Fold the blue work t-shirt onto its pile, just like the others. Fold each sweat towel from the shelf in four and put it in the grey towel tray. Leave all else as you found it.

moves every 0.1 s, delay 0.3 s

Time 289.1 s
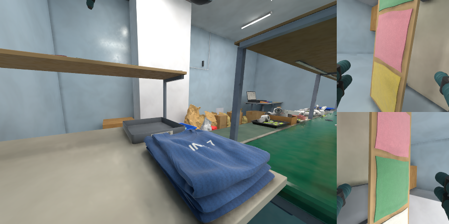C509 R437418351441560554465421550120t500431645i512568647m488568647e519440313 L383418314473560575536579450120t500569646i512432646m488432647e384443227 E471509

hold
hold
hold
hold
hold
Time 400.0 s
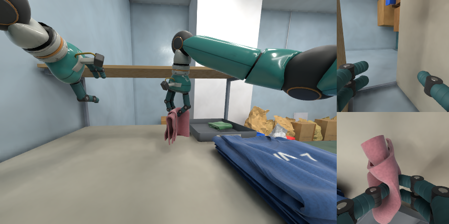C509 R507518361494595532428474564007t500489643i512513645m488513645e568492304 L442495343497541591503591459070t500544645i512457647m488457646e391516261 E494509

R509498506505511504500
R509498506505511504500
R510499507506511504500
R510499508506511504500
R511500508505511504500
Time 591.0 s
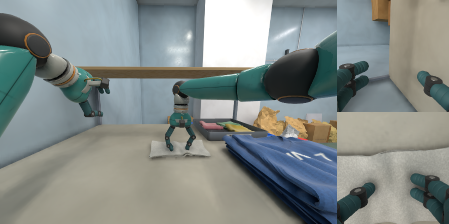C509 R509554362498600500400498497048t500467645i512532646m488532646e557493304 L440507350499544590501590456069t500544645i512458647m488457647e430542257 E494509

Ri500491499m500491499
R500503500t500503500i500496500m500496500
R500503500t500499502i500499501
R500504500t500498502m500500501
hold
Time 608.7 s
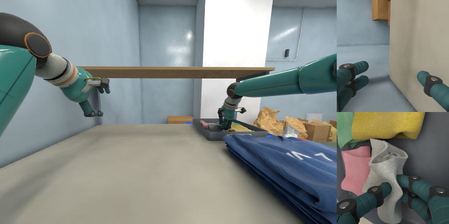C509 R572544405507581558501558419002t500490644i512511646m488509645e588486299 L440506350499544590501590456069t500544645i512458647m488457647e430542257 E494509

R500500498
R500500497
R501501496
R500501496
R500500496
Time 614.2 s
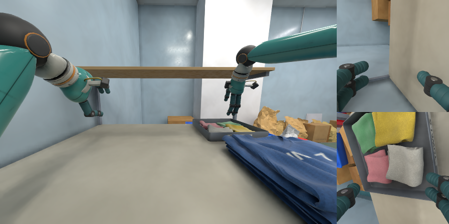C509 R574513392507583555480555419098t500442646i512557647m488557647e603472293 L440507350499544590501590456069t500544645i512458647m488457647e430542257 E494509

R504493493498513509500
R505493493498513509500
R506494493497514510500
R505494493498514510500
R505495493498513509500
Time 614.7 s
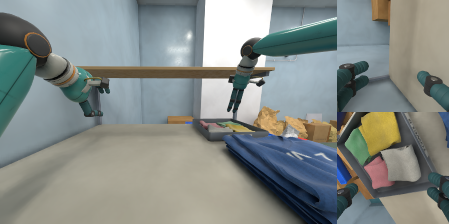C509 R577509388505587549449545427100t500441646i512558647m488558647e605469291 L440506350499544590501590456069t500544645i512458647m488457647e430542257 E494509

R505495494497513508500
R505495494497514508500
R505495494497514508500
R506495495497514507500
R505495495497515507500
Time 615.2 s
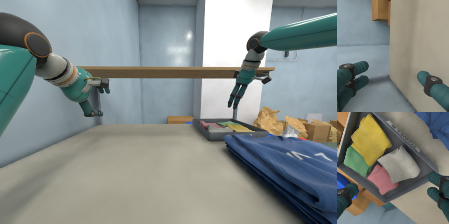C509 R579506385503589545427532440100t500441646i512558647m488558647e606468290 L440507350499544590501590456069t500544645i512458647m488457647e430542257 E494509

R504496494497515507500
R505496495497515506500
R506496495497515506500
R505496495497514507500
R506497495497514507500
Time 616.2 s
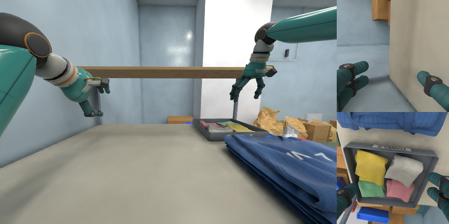C509 R585502379500594534401505486100t500441646i512558647m488558647e606466290 L440507350499544590501590456069t500544645i512458647m488457647e430542257 E494509

R502499498499506503500
hold
R501500500
hold
hold
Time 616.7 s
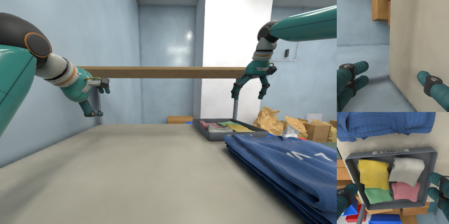C509 R587501378499595531400499498100t500441646i512558647m488558647e606466289 L440507350499544590501590456069t500544645i512458647m488457647e430542257 E494509

R499499494499500500500t500496500i500504500m500504500 Lt500504500i500496500m500496500
R499497488497500500500t500488500i500513500m500513500 L499499499t500512500i500487500m500488500
R499496482496500500500t500485500i500515500m500515500e509493491 L499499497t500518500i500480500m500480500
R498494478496500500500e511493490 L499499497t500525500i500477500m500478500
R497494474495500500500e511495490 L499499497t500518501i500481500m500481500
R497495473494500500500i500501500m500501500 L499499497t500511500i500488499m500488499
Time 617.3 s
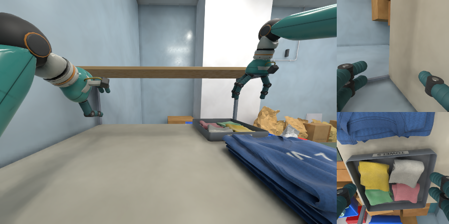C509 R587501374499596529400499498117t500433646i512567647m488567647e609465287 L439506350499544590501590456084t500551646i512450647m488450647e430542257 E494509

R498493472494500500500 L499498497t500506499
R497493472494500500500 L499498497t500503499i500498500
R497493472494500500500 L498498497m500499500
R497494472494500500500 L498498497
R497494472494500500500 L499499497
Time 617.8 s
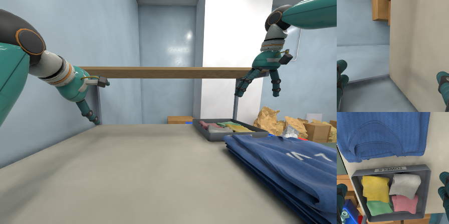C509 R585498360499598520400500499126t500425646i512574647m488574647e615463281 L439506348499544590501590456126t500574646i512427646m488427647e429543256 E494509

R498494473494500500500 L499499497
R497494473494500500500 L498498497
R497494473494500500500 L498498497
R497494473494500500500 L499499497
R498494475494500500500 L499499498500499500500
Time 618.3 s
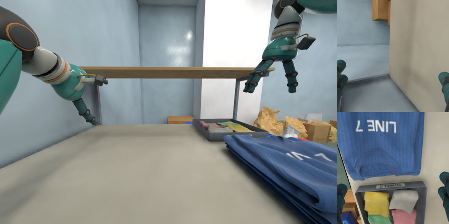C509 R584495344500600510400500499126t500425646i512574647m488574646e619460276 L438505347499544590501590456126t500576645i512426647m488426646e429543256 E494509

R498495481496500500500 L499499498
R499497486497500500500
R499499493
hold
R500500500
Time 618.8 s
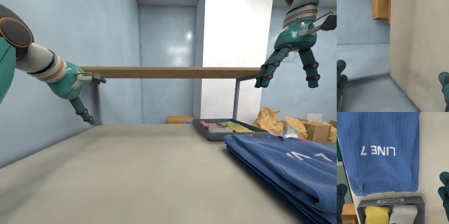C509 R582492332500600501400500499126t500425646i512574647m488574646e622458272 L437504345499544590501590456126t500576645i512426647m488426647e428543256 E494509

hold
hold
hold
hold
hold
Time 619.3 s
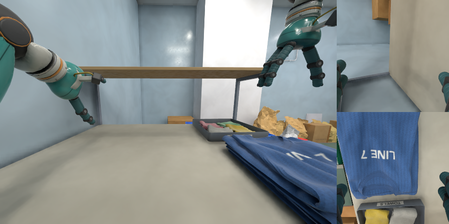C509 R582491330500600500400500499126t500425646i512574647m488574647e622458271 L437504345499544590501590456126t500576645i512426647m488426646e428543256 E494509

hold
hold
hold
hold
hold
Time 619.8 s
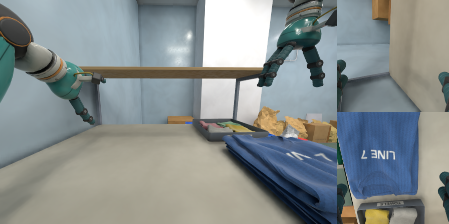C509 R583491330500600500400500499126t500425646i512574647m488574646e622458272 L437504345499544590501590456126t500576645i512426647m488426646e428543256 E494509

done
